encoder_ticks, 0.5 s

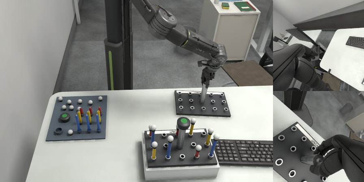R joints 68 36 -101 68 100 -61 -92, 513 -223 127, 16 -30 -94, -46 82 -34, 23, tips 12 21 105, 20 57 105, 5 57 105, -8 34 54, -17 33 48. L joints 124 4 -99 71 90 -81 67, 565 -68 613, 0 0 -100, -100 0 0, 81, tips 13 10 103, 18 -89 104, 3 -90 105, -11 -90 102, -24 -88 86. Torso joints 862. Base. Camera 677 -1301 957, -35 68 -64, 89 46 1
2821,2458,903,2821,3189,1349,997,23,12,21,105,20,57,105,5,57,105,-8,34,54,-17,33,48,3464,2088,927,2853,3076,1126,2815,81,13,10,103,18,-89,104,3,-90,105,-11,-90,102,-24,-88,86,862,0,0,2048

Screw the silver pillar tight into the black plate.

2857,2527,825,2951,2966,1574,2026,9,14,38,100,19,48,103,5,47,102,-8,33,50,-17,33,45,3464,2088,927,2851,3077,1125,2813,81,13,10,103,18,-89,104,3,-90,105,-11,-90,102,-24,-88,86,862,0,0,2048
